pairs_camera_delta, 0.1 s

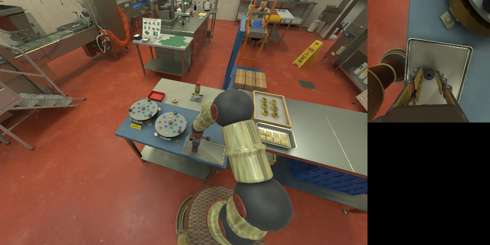R 88 199 967, 0 61 79, 14 -78 61, 35. Camera 1764, 0 -61 -79

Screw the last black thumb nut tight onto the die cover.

position x=+0 y=+0 z=+0 rotation rx=+0.1 ry=+0.0 rz=+0.0 grip=-15
